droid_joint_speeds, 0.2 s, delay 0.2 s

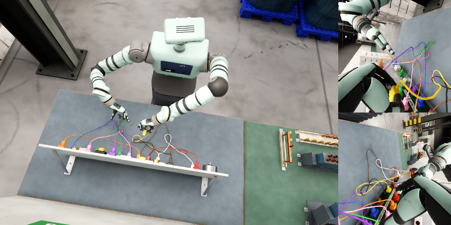R joints 21 59 9 124 113 -91 -36, 449 -279 234, 58 0 -81, 1 100 0, 60, tips 13 -10 103, 13 88 104, 5 36 63. L joints 133 27 -122 99 29 -7 72, 499 -123 238, 50 -9 -86, 4 100 -8, 6, tips 12 -25 91, 15 -50 93, 5 -38 53. Torso joints 237. Base. Camera 760 -5 1290, -36 0 -93, -15 99 6

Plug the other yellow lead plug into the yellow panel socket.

[0.52, -0.50, -0.41, 0.04, -1.00, 0.13, 0.06, 0.26, 0.000, 0.000, 0.000, 0.000, 0.000, 0.000, 0.000, 0.000, 0.000, -0.06, -0.27, -0.40, -0.78, -0.16, 0.76, -0.04, 1.00, 0.000, 0.000, 0.000, 0.000, 0.000, 0.000, 0.000, 0.000, 0.000, -0.002, 0.000, 0.000, 0.00]
